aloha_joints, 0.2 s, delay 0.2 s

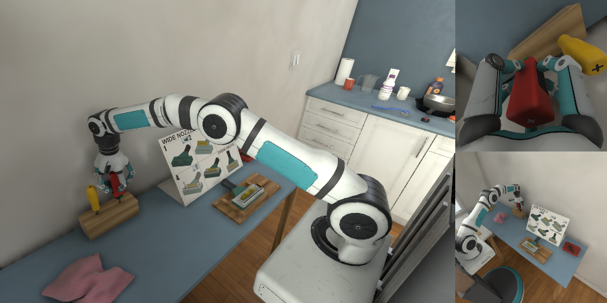R joints -18 62 49 -1 65 18, 762 221 157, 5 0 -100, 100 0 5, 44, tips 0 -32 145, 28 -9 144, 17 24 144, -17 24 144, -28 -9 144. Torso joints 685. Base. Camera 49 496 753, 52 -67 -53, -75 -65 8
[-0.310, 1.085, 0.863, -0.020, 1.141, 0.322, 0.28, 0.000, -0.032, 0.145, 0.028, -0.009, 0.144, 0.017, 0.024, 0.144, -0.017, 0.024, 0.144, -0.028, -0.009, 0.144, 0.685, 0.000, 0.000, 0.000]

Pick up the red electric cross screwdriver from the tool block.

[-0.309, 1.107, 0.838, -0.014, 1.159, 0.318, 0.10, 0.000, -0.017, 0.139, 0.008, -0.002, 0.135, 0.005, 0.007, 0.135, -0.005, 0.007, 0.135, -0.008, -0.003, 0.135, 0.685, 0.000, 0.000, 0.000]
